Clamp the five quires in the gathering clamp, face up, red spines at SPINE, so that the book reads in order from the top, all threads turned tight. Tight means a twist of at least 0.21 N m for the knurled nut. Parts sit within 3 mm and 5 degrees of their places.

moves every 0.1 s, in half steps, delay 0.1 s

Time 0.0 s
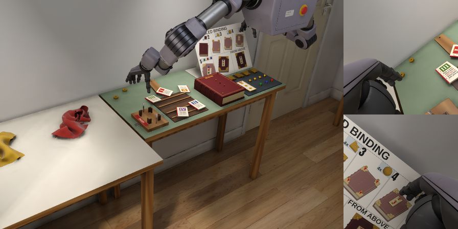C533 R628697796500600500442500581096t515488623i526605624m505606625r484606622l460602603e686671712 L473711639500600500559500419096t515512623i526395624m505394625r484394622l460398603e514619556

hold
Rm500498500
Rm500481499r501490501l500498501
Rm500456485r504458494l505476507
Rm500445462r505437467l511447495
Ri500499500m500459456r504449447l512440467
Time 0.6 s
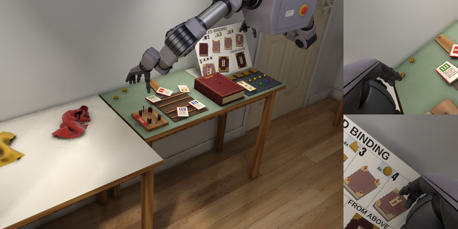C533 R628697796500600500442500581086t515488623i526605624m505573618r486577620l463587609e686671712 L473711639500600500559500419096t515512623i526395624m505394625r484394622l460398603e514619556

Rm500482469r501478457l507462453
Rr500496479l502489466
Ri500501500m500499494r500499493l499501485
Ri500499501m500500495r500500495l500501494
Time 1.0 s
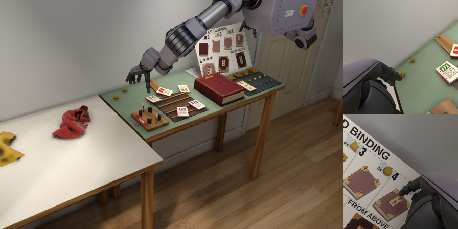C533 R628697796500600500442500581071t515488623i526604625m505544579r489540571l473537564e686671712 L473711639500600500559500419096t515512623i526395624m505394625r484394622l460398603e514619556

R501492498t500503501i499492501 L506496506
R503478492t500507501i499488501 L516490516
R514470476t500510501i499488500 L530482530
R532472452t500511500i499490495 L543472543
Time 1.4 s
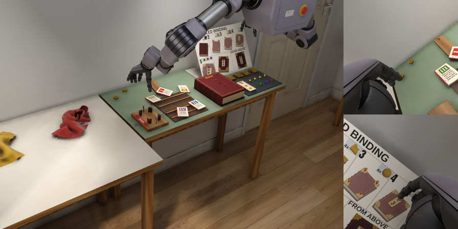C533 R628694795500600500442500581061t515493624i525595626m505544574r489540566l473538560e687670712 L475710641500600500559500419096t515512623i526395624m505394625r484394622l460398603e514620556

R546480435t500510498i500495499 L555466554
R551486431t500507497i500497496 L559464556
R543492442t500505496 L559464559
R533494457t500504501i500496499r500500499 L559464559
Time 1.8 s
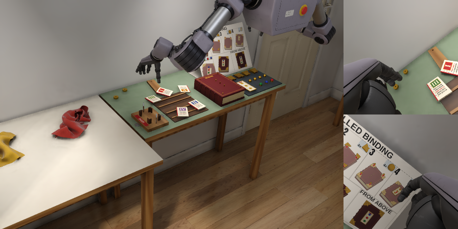C533 R639690781500600501442500581044t515506621i524586621m505544574r489540566l473538560e713657707 L488702654500600500559500419096t515512623i526395624m505394625r484394622l460398603e527640557

R520498477t500507500i499493499m500500498r500500497l500500498 L558464561
Rt500500499i500501500m500499500r500500499l500500499 L555464558
Rt500499497i500503499m500500501r500500501 L556464557
Rm500500501l500500501 L554466553
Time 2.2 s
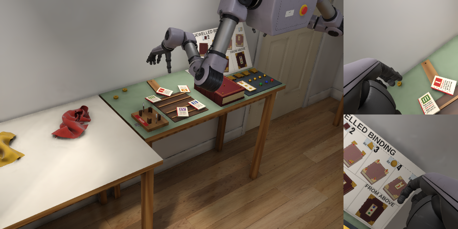C533 R641690778500600500442500581041t515508621i524585621m505543574r489540565l473538559e720650708 L500694667500600500558500419096t515512623i526395624m505394625r484394622l460398603e550668576

Ri500501500 L547472546
R500500500 L534480535
L520488521
hold
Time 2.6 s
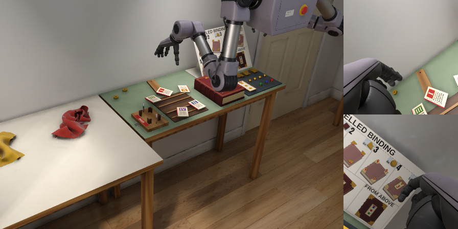C533 R642690778500600500442500581042t515507620i524586621m505544574r489540566l473538559e720650708 L508690674500600500558500419096t515512623i526395624m505394625r484394622l460398603e566678598

hold
hold
hold
hold
B500501500
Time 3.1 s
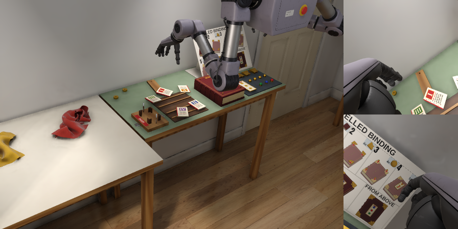C533 R641690778500600500442500581042t515507620i524586621m505544574r489540566l473538559e720650708 L508689674500600500558500419096t515512623i526395624m505394625r484394622l460398603e567678599

B500506502
B501514505
B501524509
B502534512
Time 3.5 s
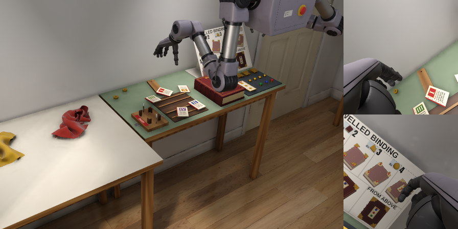C533 R637690776500600500441500581042t515507620i524586621m505544574r489540566l473538559e718650707 L504690671500600500559500419096t515512623i526395624m505394625r484394622l460398603e565678597

B502543515
B502550518
B502557521
B502562523
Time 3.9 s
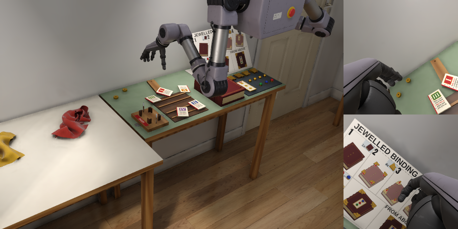C533 R615690766500600500437500578042t515507620i524586621m505544574r489540566l473538559e701650702 L487690655500600500563500422096t515512623i526395624m505394625r484394622l460398603e552678585

B503566523
B503570525
B503570525
B502570525
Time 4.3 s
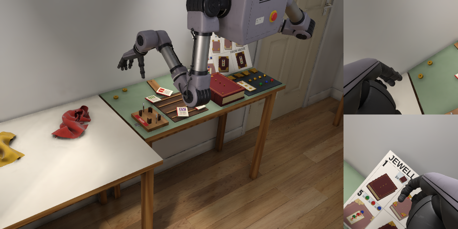C533 R578690747500600500431500572042t515507620i524586621m505544574r489540566l473538559e666650689 L460689626500600500569500428096t515512623i526395624m505394625r484394622l460398603e528678559

B502568525
B502566524
B502563523
B502557520
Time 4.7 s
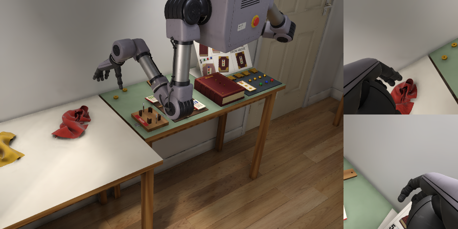C533 R551690730500600500427500568042t515507620i524586621m505544574r489540566l473538559e645650679 L440689602500600500573500432096t515512623i526395624m505394625r484394622l460398603e515678542

B502551518
B502542515
B502534513
B501525509
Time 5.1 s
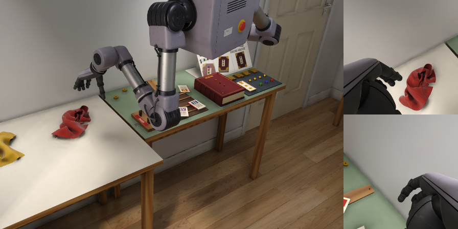C533 R529690715500600500423500564042t515507620i524586621m505544574r489540566l473538559e625650668 L426689581500600500577500436096t515512623i526395624m505394625r484394622l460398603e502678524

B501515505
hold
hold
hold
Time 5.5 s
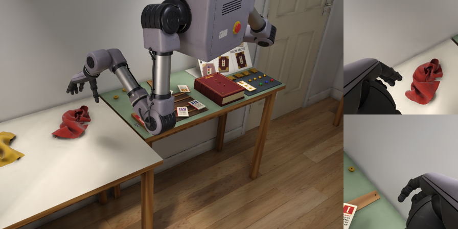C533 R524690711500600500422500563042t515507620i524586621m505544574r489540566l473538559e618650664 L422689576500600500578500437096t515512623i526395624m505394625r484394622l460398603e498678518

hold
hold
hold
R500502500500502500500
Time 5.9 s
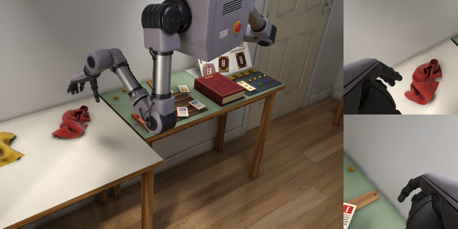C533 R524690711500600500422500563042t515507620i524586621m505544574r489540566l473538559e619650664 L422689576500600500578500437096t515512623i526395624m505394625r484394622l460398603e499678519

R498508499500510500500
R499518497499522502500
R499532497497538501500
R501542498496550499500
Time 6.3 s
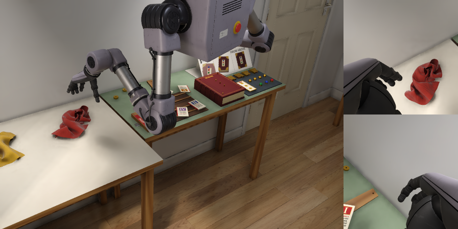C533 R524693711499600499430500571042t515507620i524586621m505544574r489540566l473538559e615656659 L422689576500600500578500437096t515512623i526395624m505394625r484394622l460398603e499678519

R498552499496560499500
R500554500496564499500
R500552500496566499500
R501554503496566499500
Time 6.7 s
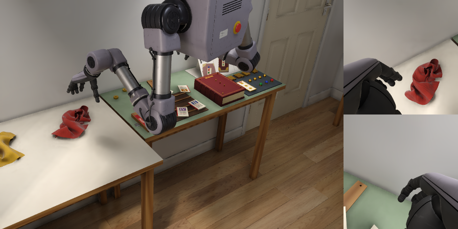C533 R524704711498600495473504596042t515507620i524586621m505544574r489540566l473538559e592675637 L422689576500600500578500437096t515512623i526395624m505394625r484394622l460398603e499678519

R501554503495566497500
R501554503493566496500
R501554503495566497500
R502554504495566497500
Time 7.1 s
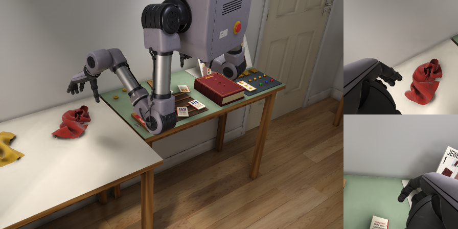C533 R524716711496600492520508598042t515507620i524586621m505544574r489540566l473538560e576679631 L422689576500600500578500437096t515512623i526395624m505394625r484394622l460398603e499678519

R502554501493566496500
R502552501494564494500
R502554501493564493500
R502554501492564494500
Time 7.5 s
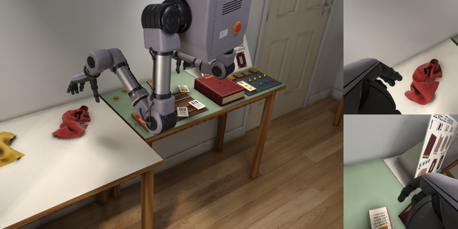C533 R524728711495599489563511577042t515507620i524586621m505544574r489540566l473538560e564679634 L422689576500600500578500437096t515512623i526395624m505394625r484394622l460398603e499678519

R501552503492564494500
R502552501493566493500
R501548503493560493500
R501546503492556494500
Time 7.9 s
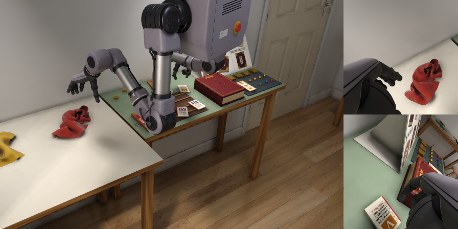C533 R524739711494599486591511539042t515507620i524586621m505544574r489540566l473538560e553677643 L422689576500600500578500437096t515512623i526395624m505394625r484394622l460398603e499678519

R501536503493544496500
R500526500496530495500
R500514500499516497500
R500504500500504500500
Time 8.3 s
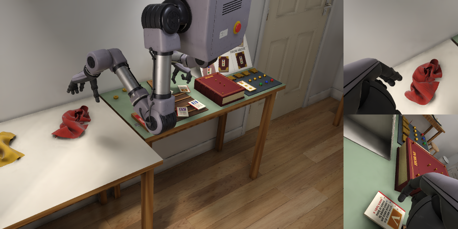C533 R524744711493599485598509516042t515507620i524586621m505544574r489540566l473538560e548674650 L422689576500600500578500437096t515512623i526395624m505394625r484394622l460398603e499678519

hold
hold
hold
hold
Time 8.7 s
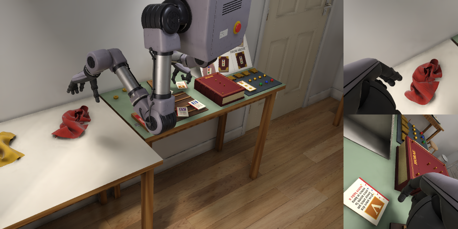C533 R525745711493599485598509516042t515507620i524586621m505544574r489540566l473538560e548674650 L422689576500600500578500437096t515512623i526395624m505394625r484394622l460398603e498678519

R500488507503502499500
R500472514505502496500
R501454527509504494500
R501442534512506493500
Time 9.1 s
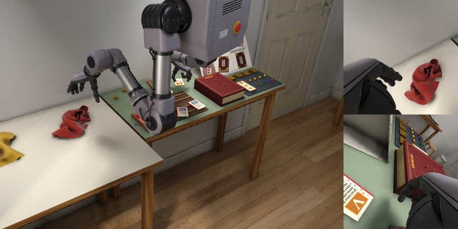C533 R525741714495599487599507515042t515507620i524586621m505544574r489540566l473538560e548674650 L422689576500600500578500437096t515512623i526395624m505394625r484394622l460398603e498678519

R502434540514506493500
R502434540514506493500
R501448532511506495500
R501468520507504497500
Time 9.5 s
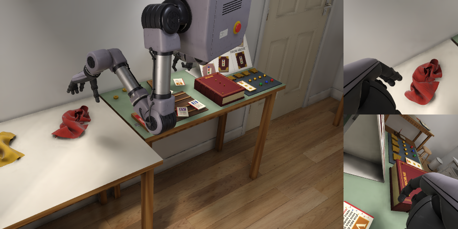C533 R525726723499600498599501510042t515507620i524586621m505544574r489540566l473538560e547672654 L422689576500600500578500437096t515512623i526395624m505394625r484394622l460398603e498678519

R501484510504502498500
R499494504
hold
hold
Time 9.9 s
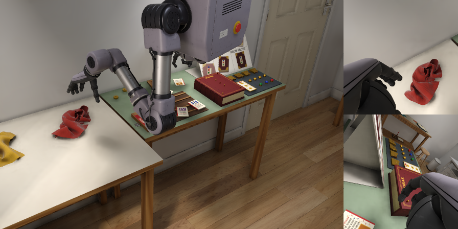C533 R525724724500600500600500509042t515507620i524586621m505544574r489540566l473538560e546671655 L422689576500600500578500437096t515512623i526395624m505394625r484394622l460398603e498678519

R501502498 L500502500
R501512498e501512498 L500510500e500510500
R500526500e501528498 L500526500e500526500
R500538500e501540498 L500538500e500540500
R500538500e501542498 L500540500e500542500
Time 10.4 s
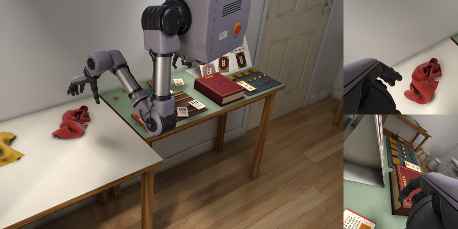C533 R525727724500600500600500509042t515507620i524586621m505544574r489540566l473538560e547674655 L422692576500600500578500437096t515512623i526395624m505394625r484394622l460398603e499681519

R500530500e501532498 L500528500e500532500
L500512500e500514500
hold
hold
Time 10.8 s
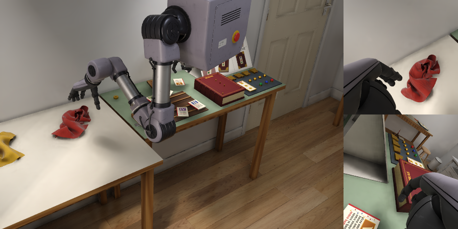C533 R525733724500600500600500509042t515507620i524586621m505544574r489540566l473538560e547680655 L422698576500600500578500437096t515512623i526395624m505394625r484394622l460398603e498687519

hold
hold
R500512500497500501500
R502528501492500502500
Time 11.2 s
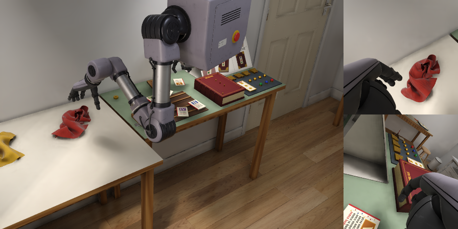C533 R525734724500600499600500509042t515507620i524586621m505544574r489540566l473538560e546680655 L422698576500600500578500437096t515512623i526395624m505394625r484394622l460398603e499687519

R502544501487500501500
R501554503484500502500
R501548503486500503500
R501536503489500502500
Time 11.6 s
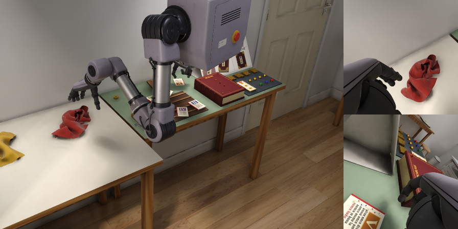C533 R525743724499599490600502509042t515507620i524586621m505544574r489540566l473538560e544678659 L422698576500600500578500437096t515512623i526395624m505394625r484394622l460398603e499687519

R500520500
hold
hold
hold
